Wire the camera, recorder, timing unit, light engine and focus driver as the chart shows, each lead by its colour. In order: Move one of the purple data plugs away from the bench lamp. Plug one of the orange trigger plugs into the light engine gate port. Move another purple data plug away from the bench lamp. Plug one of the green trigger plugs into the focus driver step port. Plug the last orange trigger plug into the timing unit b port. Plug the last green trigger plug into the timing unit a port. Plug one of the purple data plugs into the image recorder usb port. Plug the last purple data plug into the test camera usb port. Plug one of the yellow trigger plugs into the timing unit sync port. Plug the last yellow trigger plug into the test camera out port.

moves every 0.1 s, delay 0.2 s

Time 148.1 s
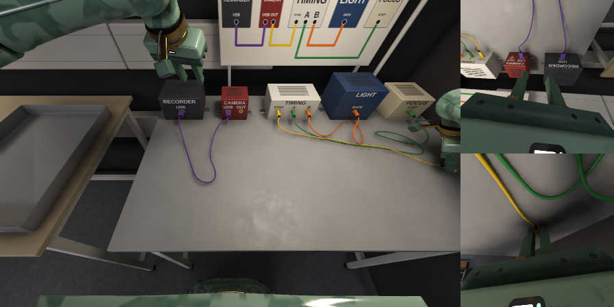C552 R673614325542585468561500579010e622554277 L479559356511590541403500525036e410521298 E500552

R469468507500486500500
R455475512500480500500
R445484515499476500500
R440492516499474501500
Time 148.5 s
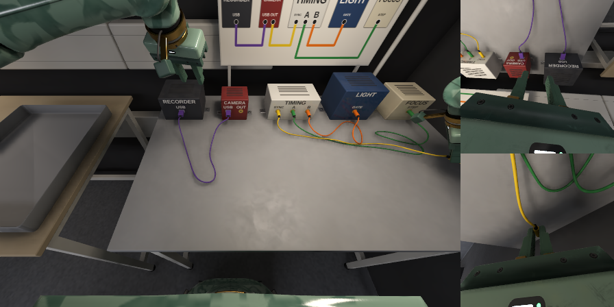C552 R665602326545585473552499585010e628550270 L479559356511590541403500525036e410521298 E500552

R439496516499474501500
R437498517499474501500
R437499517499473500500
R436500517500473500500
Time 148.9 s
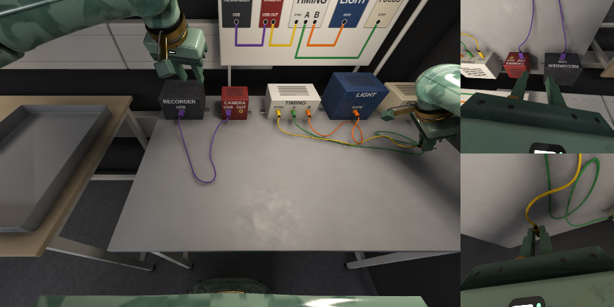C552 R641597333552585492517499599010e630549267 L479559356511591541403500525036e410521298 E500552

R436501517500473500500
R436501517499473501500
R436500516499473501500
R435499516500473500500
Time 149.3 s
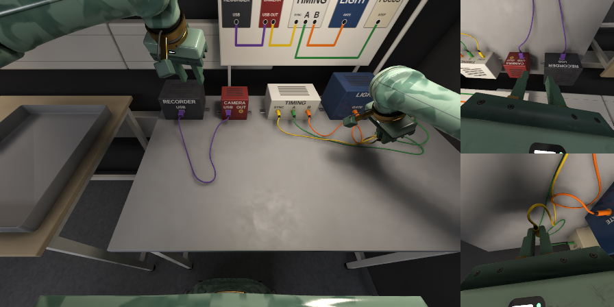C552 R614597340552585512477500597010e626552272 L479559356511590541403500525036e410521298 E500552

R436500516500474500500
R436500516500474500500
R435500515500473500500
R435499515500473501500
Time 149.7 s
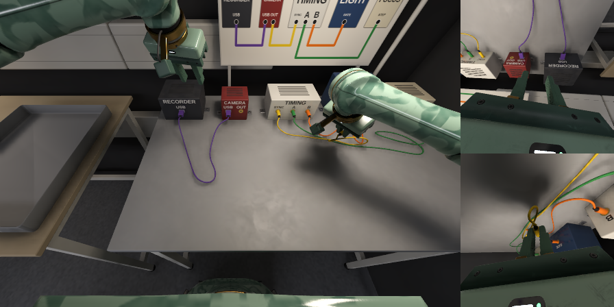C552 R586597347543585531441501581010e617555282 L479559356511590541403500525036e410521298 E500552

R435499515500473501500
R435500515500473500500
R436500516501473500500
R436501518501474501500
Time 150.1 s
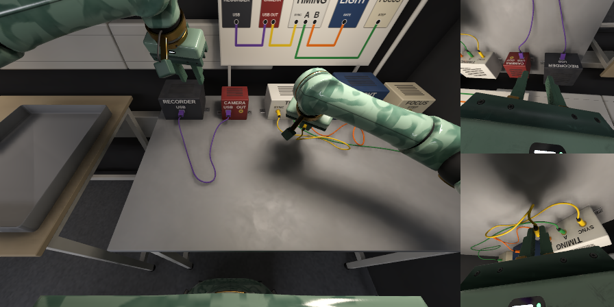C552 R558597353527585545414501551010e604560291 L479559356511590541403500525036e410521298 E500552

R439502520500475501500
R450504521500479500500
R465504521501485501500
R482505519501492501500
